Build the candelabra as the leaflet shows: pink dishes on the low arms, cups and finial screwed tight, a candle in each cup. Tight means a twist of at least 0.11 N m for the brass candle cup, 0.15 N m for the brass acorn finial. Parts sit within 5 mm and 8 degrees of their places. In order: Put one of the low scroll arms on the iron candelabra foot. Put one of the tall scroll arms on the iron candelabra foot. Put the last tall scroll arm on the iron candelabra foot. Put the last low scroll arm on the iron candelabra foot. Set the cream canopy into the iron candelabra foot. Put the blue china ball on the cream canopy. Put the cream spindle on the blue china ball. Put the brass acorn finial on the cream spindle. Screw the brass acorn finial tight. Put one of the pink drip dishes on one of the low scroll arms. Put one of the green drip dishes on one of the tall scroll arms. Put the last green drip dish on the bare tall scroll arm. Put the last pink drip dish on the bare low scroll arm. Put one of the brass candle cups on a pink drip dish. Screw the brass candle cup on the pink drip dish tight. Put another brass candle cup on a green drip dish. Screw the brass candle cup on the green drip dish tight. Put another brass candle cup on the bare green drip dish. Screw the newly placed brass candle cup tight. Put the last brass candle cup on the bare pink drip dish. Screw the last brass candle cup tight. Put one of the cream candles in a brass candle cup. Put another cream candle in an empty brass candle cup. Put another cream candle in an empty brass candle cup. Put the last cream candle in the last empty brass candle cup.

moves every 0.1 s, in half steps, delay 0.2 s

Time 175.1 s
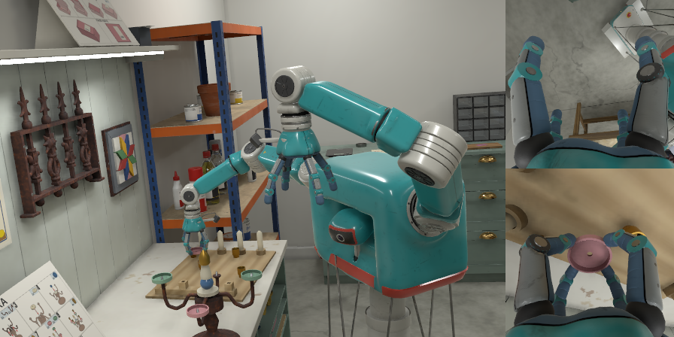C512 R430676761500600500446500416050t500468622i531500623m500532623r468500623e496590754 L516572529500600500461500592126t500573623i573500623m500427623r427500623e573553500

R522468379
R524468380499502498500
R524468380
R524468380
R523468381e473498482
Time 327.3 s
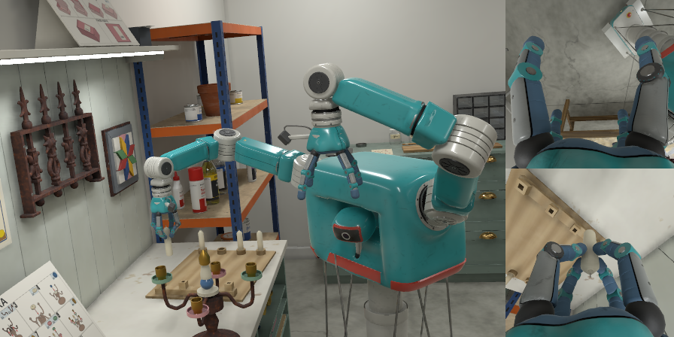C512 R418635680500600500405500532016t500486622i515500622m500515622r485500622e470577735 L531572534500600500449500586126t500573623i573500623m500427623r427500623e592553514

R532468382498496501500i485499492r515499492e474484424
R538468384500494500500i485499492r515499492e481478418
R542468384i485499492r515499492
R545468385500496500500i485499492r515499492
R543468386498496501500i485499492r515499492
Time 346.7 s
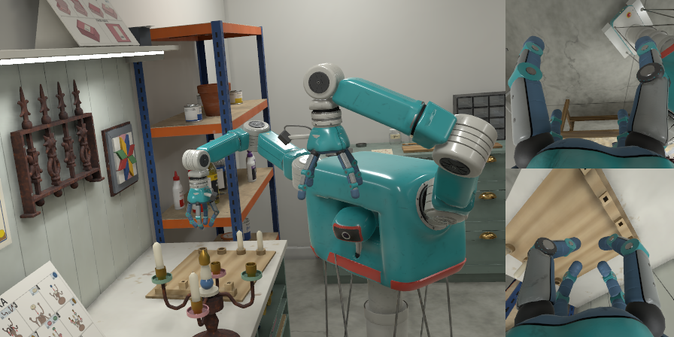C512 R446638710500600499401500515035t500476623i524500623m500524623r476500623e495575759 L531572534500600500449500586126t500573623i573500623m500427623r427500623e592553514

R530532619501496502500e578496525
R528536613502496499500e566494517
R524546602500496500500
R517552576
R511550541
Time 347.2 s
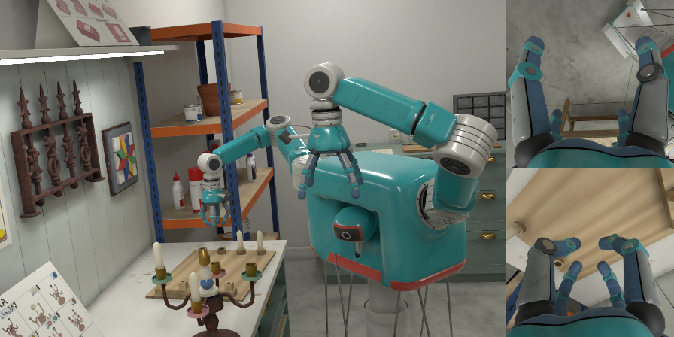C512 R453648741500600500401500511035t500476623i524500623m500524623r476500623e517574768 L532572534500600500449500586126t500573623i573500623m500427623r427500623e592553514

R504538513503498501500
R501518502
R500502500500500500500
hold
hold
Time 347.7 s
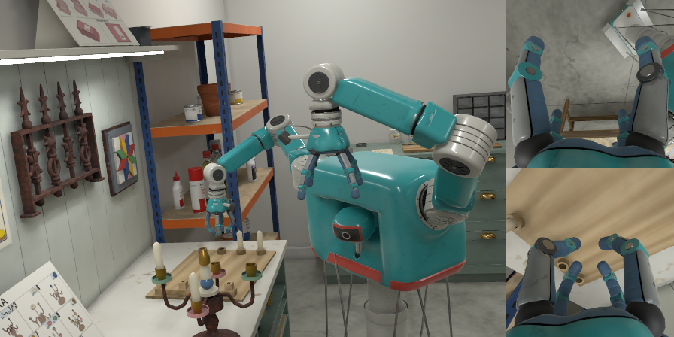C512 R455658749500600500400500510035t500476623i524500623m500524623r476500623e519573768 L531572534500600500449500586126t500573623i573500623m500427623r427500623e592553514

hold
hold
R499498498
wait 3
B499500496
B495500483
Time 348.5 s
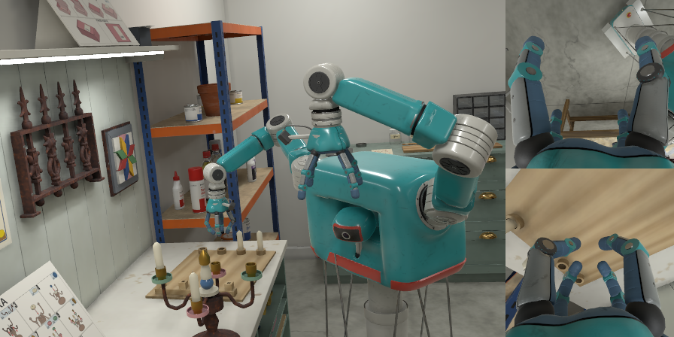C512 R455658749500600500401500510035t500476623i524500623m500524623r476500623e519574768 L531572534500600500449500586126t500573623i573500623m500427623r427500623e592553514

B489500465
R507496505 L504496505 B484500450
B482498443
L498498501 B483497443
B487497448
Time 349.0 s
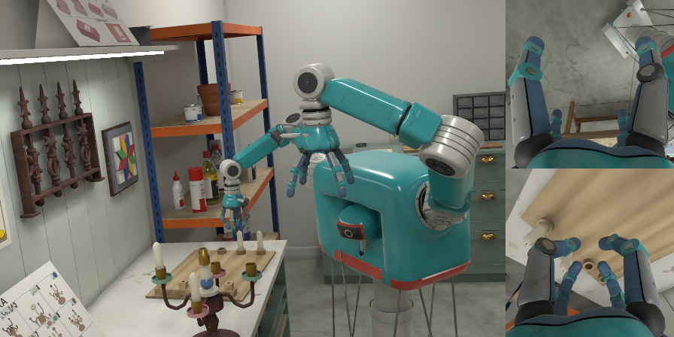C512 R472658763500600500402500520035t500476623i524500623m500524623r476500623e534573774 L527572541500600500458500591126t500573623i573500623m500427623r427500623e586553514

B492496464
L502498499
R496498497
R496498497 L501498497
hold
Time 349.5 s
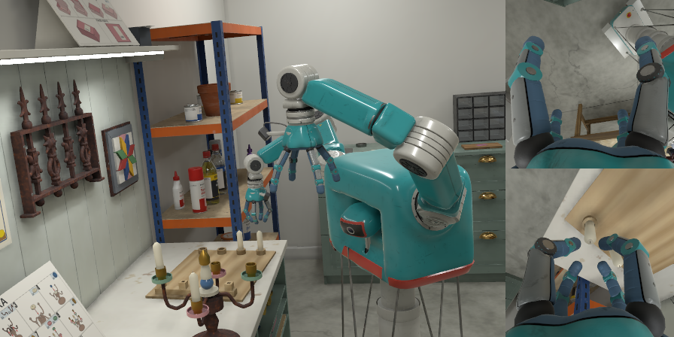C512 R490658776500600500405500531035t500476623i524500623m500524623r476500623e556573781 L519572550500600500468500595126t500573623i573500623m500427623r427500623e575553517

hold
hold
hold
hold
R503498501
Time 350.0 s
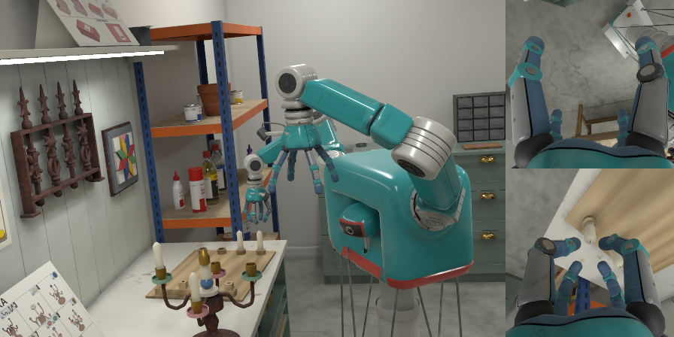C512 R489658775500600500405500531035t500476623i524500623m500524623r476500623e556574781 L519572549500600500469500595126t500573623i573500623m500427623r427500623e574553517

hold
R500504500 B500500500
R500516500
R499526498
R503526501
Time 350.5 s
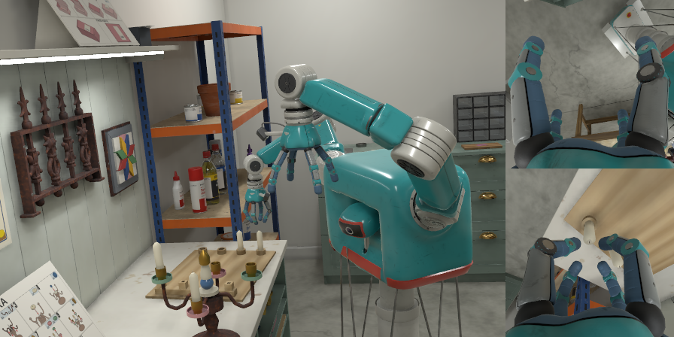C512 R489660775500600500405500531035t500476623i524500623m500524623r476500623e555574780 L518572549500600500469500595126t500573623i573500623m500427623r427500623e573553516

R504518503
hold
hold
hold
hold
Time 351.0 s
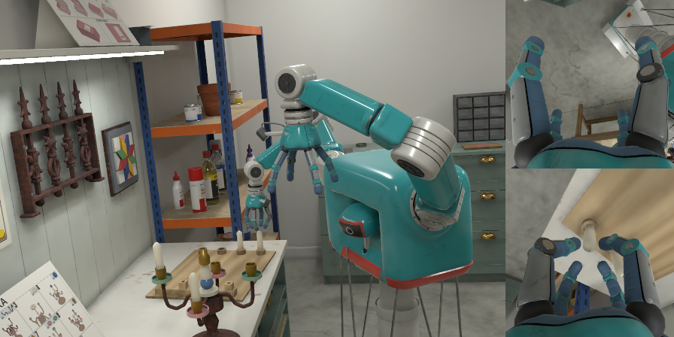C512 R489664775500600500405500531035t500476623i524500623m500524623r476500623e553574781 L519572549500600500469500595126t500573623i573500623m500427623r427500623e574553517

hold
R500520500
R499542498t500504500i496500500m500496500r504500500
R500548500t500512500i488500500m500488500r512500500
R500542500m500488500
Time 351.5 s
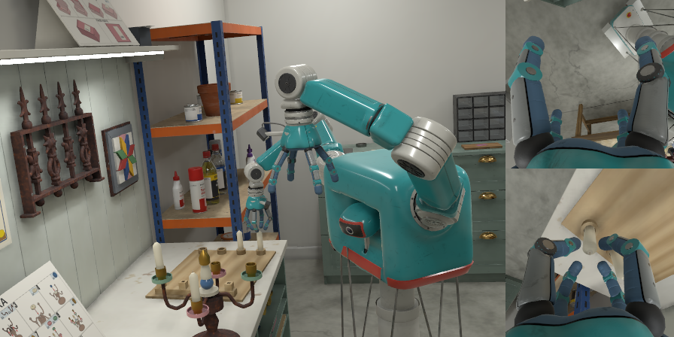C512 R490667775500600500405500531035t500476623i524500623m500524623r476500623e552574781 L519572549500600500469500595126t500573623i573500623m500427623r427500623e574553517

R500524500t500504499i493500498m500493498r506500498
Rt500501500i498500500m500498500r501500500
Rt500505497i492500496m500492496r508500496
Rt500510495i486500493m500485493r515500493
Rt500513493i481500489m500480489r519500489
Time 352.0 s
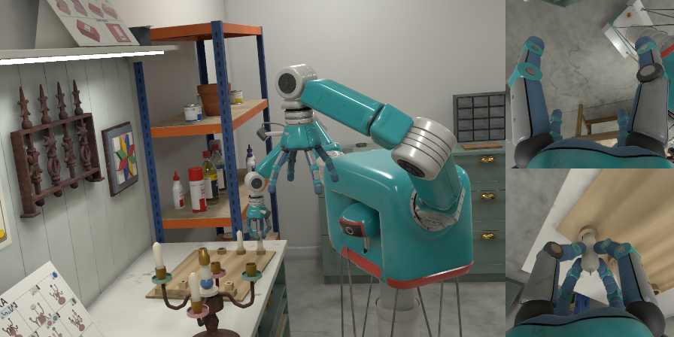C512 R489675775500600500405500531017t500485623i515500623m500516623r484500623e546575781 L519572550500600500469500595126t500573623i573500623m500427623r427500623e574553517

Ri482500490r518500490
hold
hold
R503498501
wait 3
R503478501
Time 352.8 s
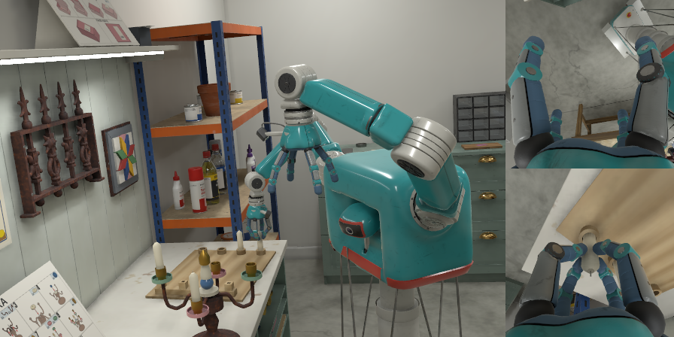C512 R489675775500600500405500531015t500486622i514500623m500515623r485500622e546575781 L519572550500600500469500595126t500573623i573500623m500427623r427500623e574553517

R502456499
R498436486500498500500
R491426467
R479438433500498500500e501504502
R468456400500496500500e470510501
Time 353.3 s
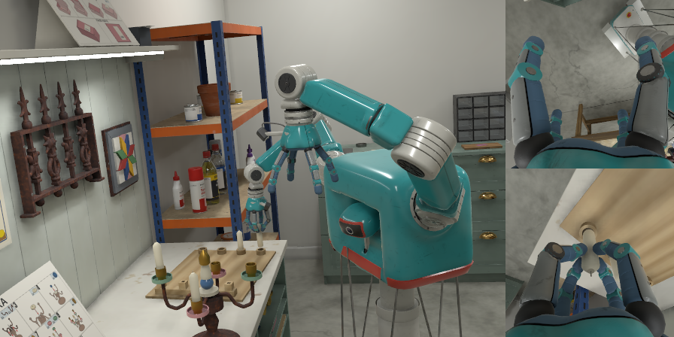C512 R489663772500600500405500530015t500486622i514500623m500515623r485500622e552573780 L519572550500600500469500595126t500573623i573500623m500427623r427500623e574553517

R462462383500496500500e443508496
R463464380500496500500e430510493
R463464380500494500500
R465462381500494500500
R469464380499496498500
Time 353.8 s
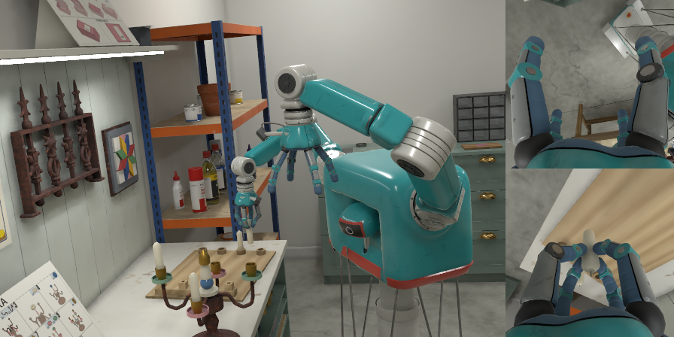C512 R480653745500600500404500527015t500486622i514500623m500515623r485500622e542575780 L519572550500600500469500595126t500573623i573500623m500427623r427500623e574553517

R473464380498496501500
R480462379498494501500
R486460378498494501500
R492462377500494500500
R499462377500494500500e415490425
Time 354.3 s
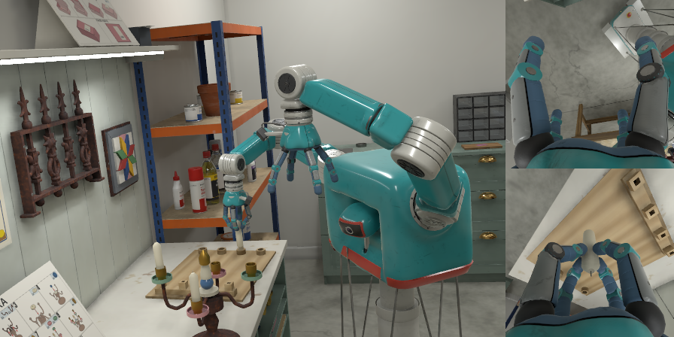C512 R472642708500600500402500521015t500486622i514500623m500515623r485500622e512577768 L519572550500600500469500595126t500573623i573500623m500427623r427500623e574553517

R505462376500494500500e423484417
R511462375498494501500e430484409
R516462377498494501500e438484403
R517460379500494500500e446482397
R517462379500494500500e454482391
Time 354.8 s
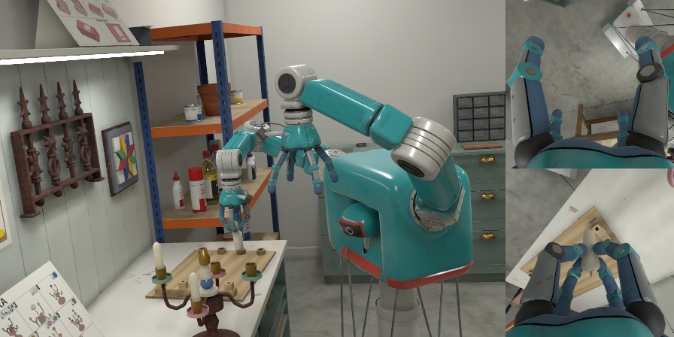C512 R473634677500600500401500516015t500486622i514500623m500515623r485500622e495574750 L519572549500600500469500595126t500573623i573500623m500427623r427500623e574553517

R519462378497494499500e465482390
R521462377498494501500e476480385
R521462377500496500500
R519462378500496500500
R519462378498494501500
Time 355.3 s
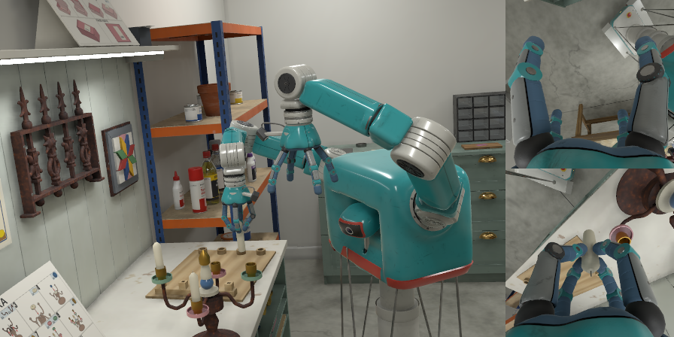C512 R478624644500600500401500511015t500486622i514500623m500515623r485500622e484569720 L519572550500600500469500595126t500573623i573500623m500427623r427500623e574553517

R519462382
R517468392500496500500
R512490423
R508510456498498501500e511504459
R503510483
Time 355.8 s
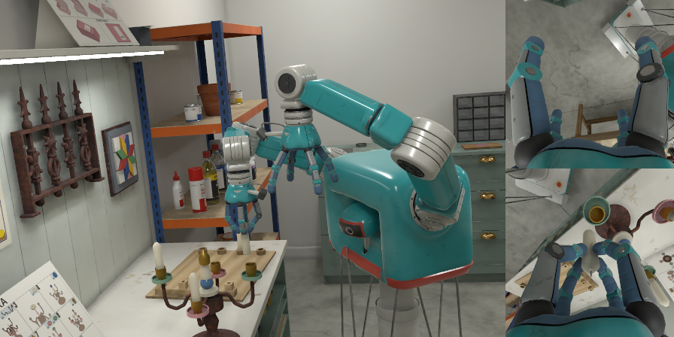C512 R483616612500600501400500507015t500486622i514500623m500515623r485500622e486566687 L519572549500600500469500595126t500573623i573500623m500427623r427500623e574553517

hold
hold
R503498501
hold
R504500498499500503500
R506502495501500506500t500511495i483500491m499480489r517500491
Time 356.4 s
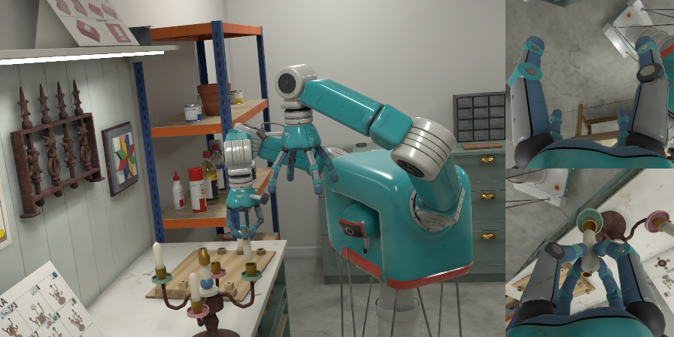C512 R484618609500600500400500507015t500486622i514500623m500515623r485500622e487567682 L519572549500600500469500595126t500573623i573500623m500427623r427500623e574553517

R509502491
R509502491
R506504495
R504504498
R503504501
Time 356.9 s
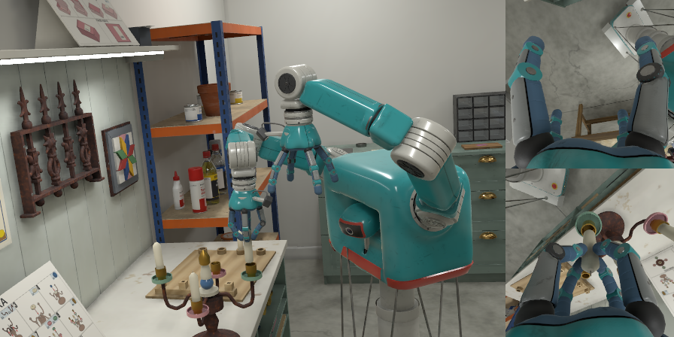C512 R485619607497600500400497507015t500486623i514500623m500515623r485500623e488567680 L519572549500600500469500595126t500573623i573500623m500427623r427500623e574553517

R503506501
R503508501
R502508499
R500508500
R501508502
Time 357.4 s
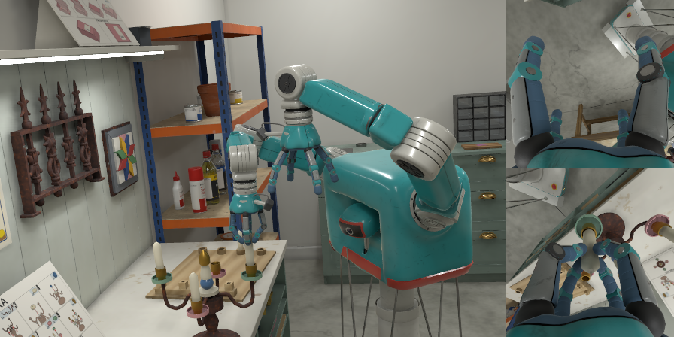C512 R485621607497600500400497506015t500486623i514500623m500515623r485500623e488568680 L519572549500600500469500595126t500573623i573500623m500427623r427500623e574553517

R501508502
R501508502
R500510500
R500508500t500506497i490500496m499489495r510500496
Rt500501500i499500500m500499500r501500500
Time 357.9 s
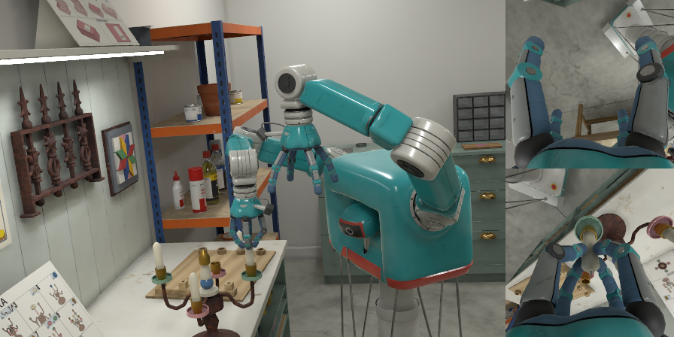C512 R485624607497600500400497507015t500486623i514500623m500515623r485500623e487570680 L519572549500600500469500595126t500573623i573500623m500427623r427500623e574553517

R503498501t500499500i501500500m500501500r499500500
Rt500497500i502500500m500502500r498500500
Rt500496499i503500499m500503499r497500499
Ri504500499m500503499r496500499
Rt500497500
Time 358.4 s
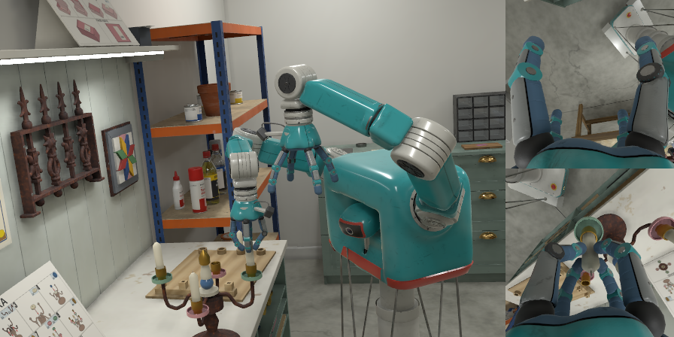C512 R485625607497600500400497507019t500485623i516500623m500517624r483500623e487570680 L519572549500600500469500595126t500573623i573500623m500427623r427500623e574553517

Rm500502500r498500500
Rt500498501r499500501
Ri501500501
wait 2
R503470501t500496500i504500500m500504500r496500500
R501444506
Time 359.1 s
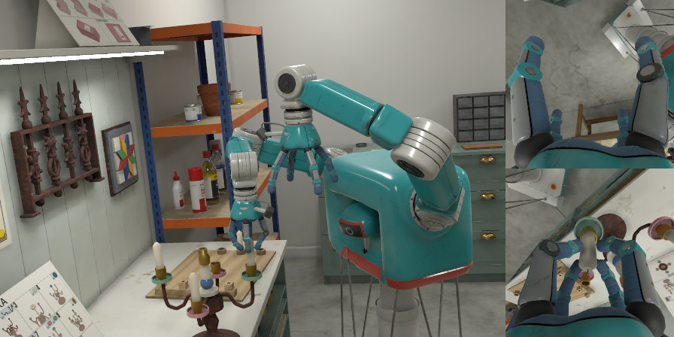C512 R485625607497600500400497506027t500480623i521500623m500520623r479500623e487570680 L519572549500600500469500595126t500573623i573500623m500427623r427500623e574553517

R497436530i503500500
R493448559e494472556
R484482592e483484590
R480516616e477502615
R481534627e482514624
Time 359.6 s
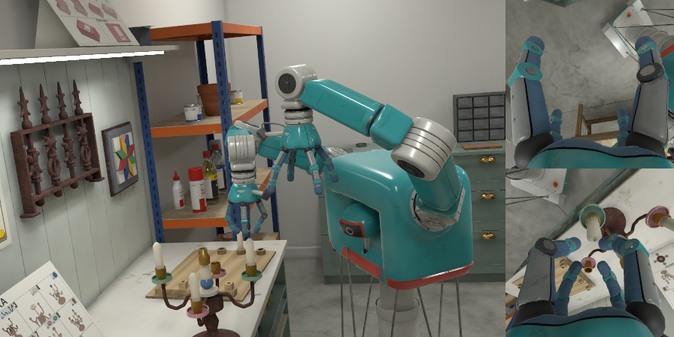C512 R483613615497600500400497506035t500476623i524500623m500524623r476500623e486564692 L519572549500600500469500595126t500573623i573500623m500427623r427500623e574553517

R481534627502502499500e493516625
R481534627
R480534625
R480532625
R481532627499502498500
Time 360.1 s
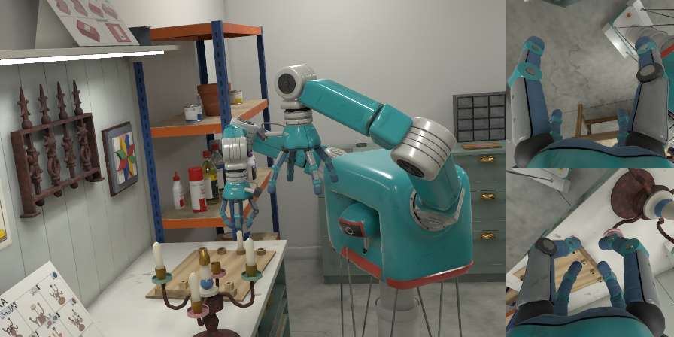C512 R478622646497600500400497507035t500476623i524500623m500524623r475500623e484567719 L519572549500600500469500595126t500573623i573500623m500427623r427500623e574553517

R483532626
R484532625e557516601
R486532624e565514593
R487534626e572512585
R490534627502502499500
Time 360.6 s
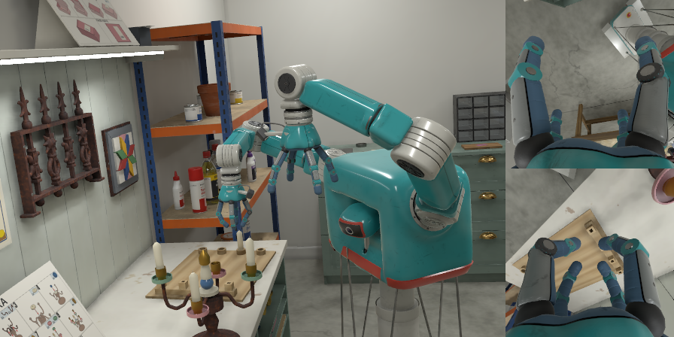C512 R472632684498600500400498508035t500476623i524500623m500524623r475500623e499574755 L519572550500600500469500595126t500573623i573500623m500427623r427500623e574553517

R494532627
R496532626
R498532625
R501532626
R503532627
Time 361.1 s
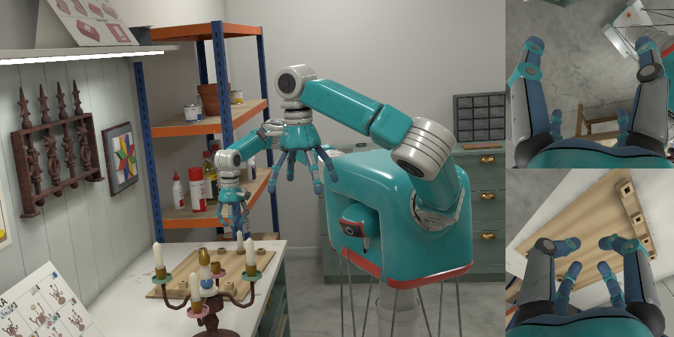C512 R469641715499600500400499509035t500476623i524500623m500524623r475500623e516577771 L519572550500600500469500595126t500573623i573500623m500427623r427500623e574553517

R503532627499502498500
R505532626
R503532627
R502532625
R502532621
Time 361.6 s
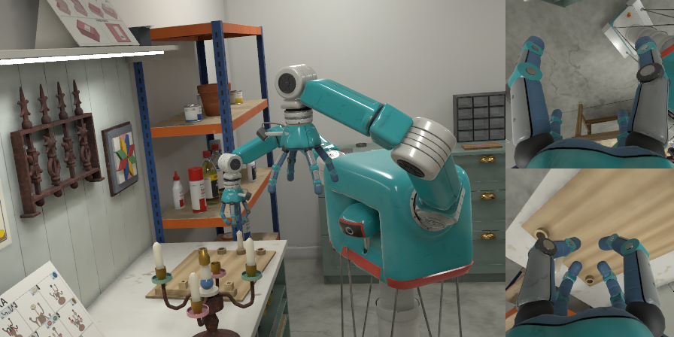C512 R470651750500600499401500510035t500476623i524500623m500524623r475500623e534576778 L519572550500600500469500595126t500573623i573500623m500427623r427500623e574553517

R504532611
R503536576
R500538538
R500524513
hold
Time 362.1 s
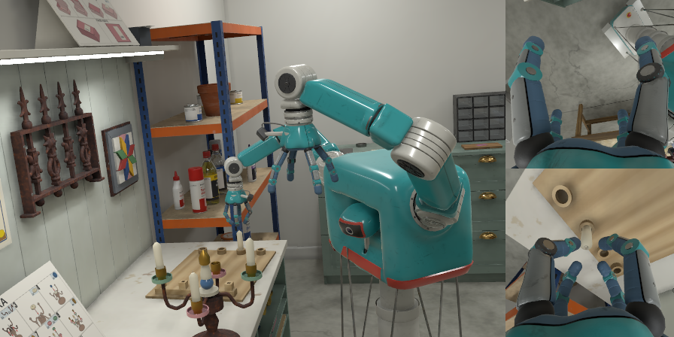C512 R471661780500600499400500510035t500476623i524500623m500524623r475500623e537576779 L519572550500600500469500595126t500573623i573500623m500427623r427500623e574553517

hold
hold
hold
hold
R500520500
R499542498t500505500i496500500m500496500r504500500
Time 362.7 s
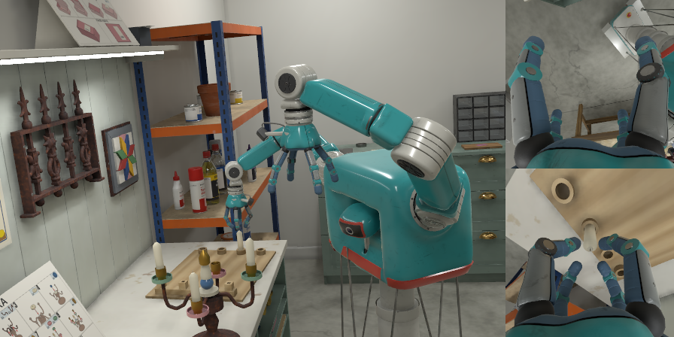C512 R470664781500600500400500510035t500476623i524500623m500524623r475500623e536577779 L519572550500600500469500595126t500573623i573500623m500427623r427500623e574553517

R499550498t500512500i488500500m500488500r512500500
R500542500r512500500
R502524499t500503498i495500498m500495498r505500498
Rt500506496i490500495m500490495r510500495
Rt500511493i485500491m500484491r516500491
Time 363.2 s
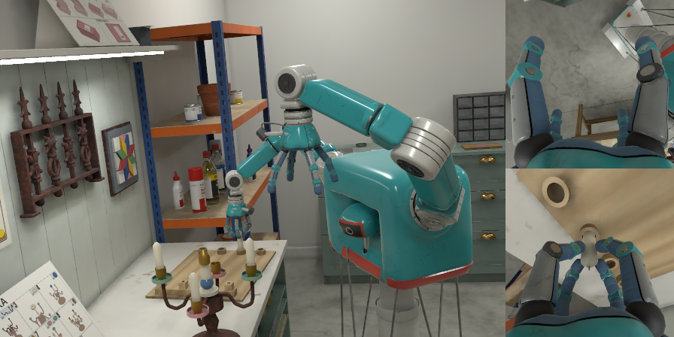C512 R470674781500600500400500510019t500485624i517500624m500517624r483500624e531579779 L519572550500600500469500595126t500573623i573500623m500427623r427500623e574553517

Rt500512494i484500491m500483491r517500491
Ri485500492m500484492
hold
R501494502
R501478502
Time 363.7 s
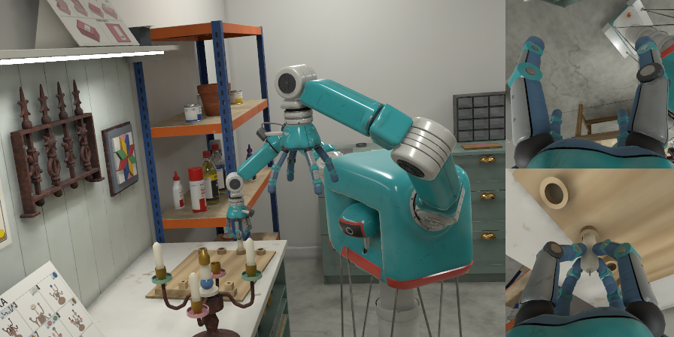C512 R470675781500600500400500510016t500486622i514500622m500515622r485500622e531580778 L519572549500600500469500595126t500573623i573500623m500427623r427500623e574553517

R499458498
R501438488
R499428470
R494438432500502500500
R490454396
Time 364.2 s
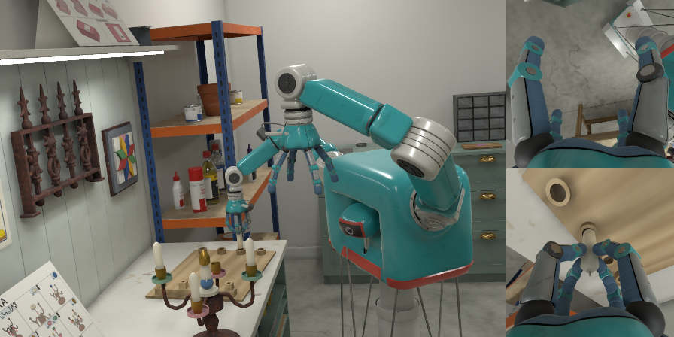C512 R470665779500600500400500510016t500486622i514500622m500515622r485500622e536576779 L519572550500600500469500595126t500573623i573500623m500427623r427500623e574553517

R490464381
R489464379
R490464378
R490464378500502500500
R489466379e437506475
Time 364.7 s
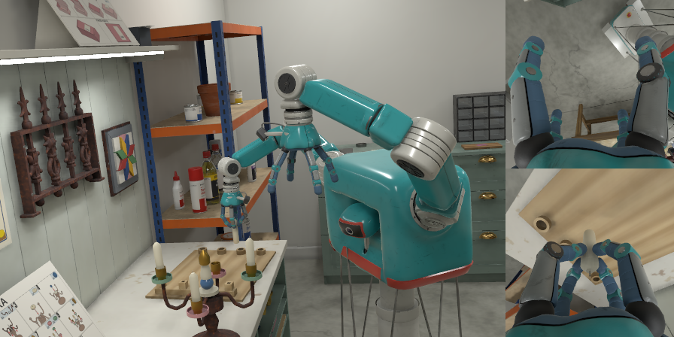C512 R467653750500600500401500511016t500486622i514500622m500515622r485500622e530577777 L519572550500600500469500595126t500573623i573500623m500427623r427500623e574553517

R488464377e432500468
R488462377
R491466380499502498500
R489466379
R489464379
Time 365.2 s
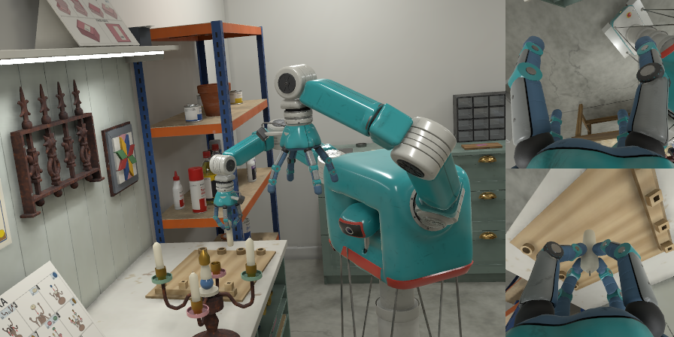C512 R464644717500600500401500511016t500486622i514500622m500515622r485500622e511578768 L519572549500600500469500595126t500573623i573500623m500427623r427500623e574553517

R489464379e428488424
R489464379i486499493r516499491
R489462379498502501500
R490464378
R491464380
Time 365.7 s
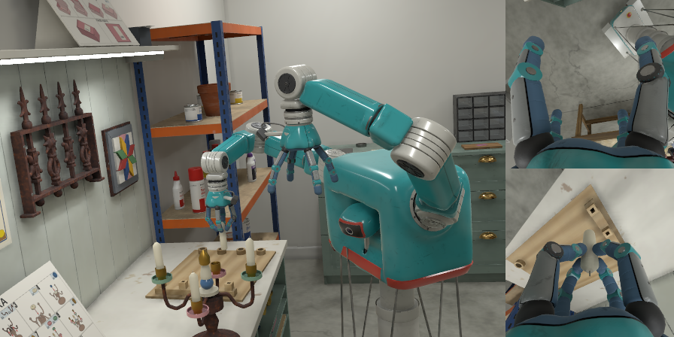C512 R461636687500600501401500512016t500486622i514500622m500515622r485500622e495576751 L519572549500600500469500595126t500573623i573500623m500427623r427500623e574553517

R490464381
R489464384e471484389
R492470395
R495490425
R497510457i486499493m499484491r516499492
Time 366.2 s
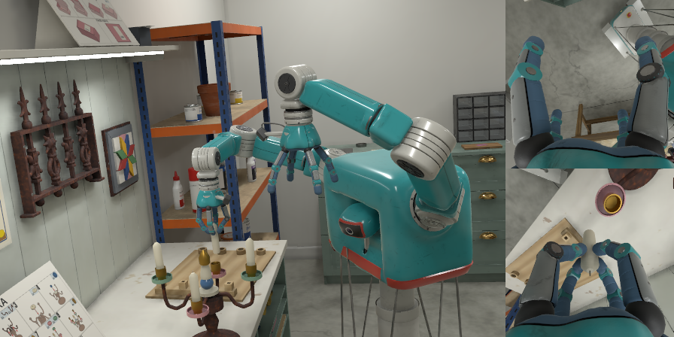C512 R458626650500600500401500513016t500486622i514500622m500515622r485500622e482572717 L519572549500600500469500595126t500573623i573500623m500427623r427500623e574553517

R499512485
R501504497i486499493m499484491r516499492
Ri486499493m499484491r516499491
Ri486499493m499484491r516499491
Ri486499493m499484491r516499491
